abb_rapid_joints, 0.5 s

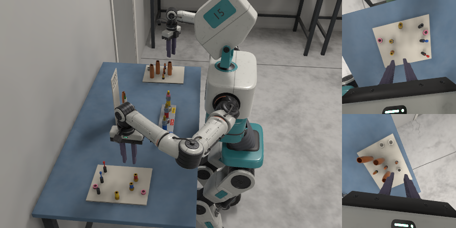R joints 125 80 -115 88 -84 100 -146, 410 -525 960, 0 0 -100, -45 -89 0, 36. L joints 113 72 -105 104 -81 95 -57, 423 386 945, 0 -1 -100, 100 3 0, 30. Torso joints 305. Base. Camera 78 1370 2008, 13 -77 -62, -98 -18 1
T_ROB_R: MoveAbsJ [125.0,79.6,-114.8,87.8,-84.3,99.9,-145.8], vmax, fine, tool0;
T_ROB_R: g_MoveTo 35.7;
T_ROB_L: MoveAbsJ [113.4,71.5,-104.8,103.8,-80.6,95.2,-56.7], vmax, fine, tool0;
T_ROB_L: g_MoveTo 30.0;
Set_torso [305.3];
Set_base [0.0,0.0,0.0];

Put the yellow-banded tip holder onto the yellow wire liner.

T_ROB_L: MoveAbsJ [109.1,75.3,-104.7,86.7,-85.4,94.1,-60.0], vmax, fine, tool0;
Set_base [0.2,0.0,0.0];
